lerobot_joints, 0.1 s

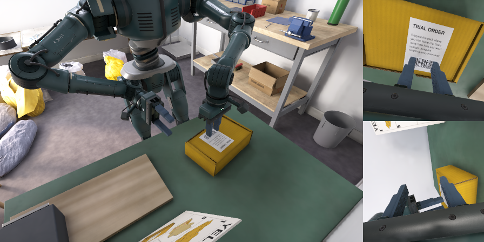R joints 68 56 -114 127 145 68 21, 472 -170 142, 96 19 -20, -20 -5 -98, 60. L joints 82 1 -95 59 -94 81 -111, 529 -29 96, 0 -1 -100, 19 -98 1, 30. Torso joints 440. Base. Camera 890 -380 580, -63 39 -67, 54 84 -1
{"right_j1.pos": 68.0, "right_j2.pos": 55.8, "right_j3.pos": -114.5, "right_j4.pos": 127.1, "right_j5.pos": 145.1, "right_j6.pos": 68.5, "right_j7.pos": 20.7, "right_grip.pos": 55, "left_j1.pos": 82.1, "left_j2.pos": 1.0, "left_j3.pos": -95.3, "left_j4.pos": 58.7, "left_j5.pos": -93.7, "left_j6.pos": 80.8, "left_j7.pos": -110.6, "left_grip.pos": 27, "t1.pos": 439.7, "forward.pos": 0.0, "left.pos": 0.0, "turn_left.pos": 0.0}

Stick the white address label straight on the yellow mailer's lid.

{"right_j1.pos": 67.9, "right_j2.pos": 55.6, "right_j3.pos": -114.5, "right_j4.pos": 127.0, "right_j5.pos": 145.1, "right_j6.pos": 68.7, "right_j7.pos": 20.6, "right_grip.pos": 55, "left_j1.pos": 80.4, "left_j2.pos": 1.3, "left_j3.pos": -96.3, "left_j4.pos": 60.2, "left_j5.pos": -94.8, "left_j6.pos": 79.2, "left_j7.pos": -109.0, "left_grip.pos": 27, "t1.pos": 439.8, "forward.pos": -0.1, "left.pos": 0.1, "turn_left.pos": 0.0}
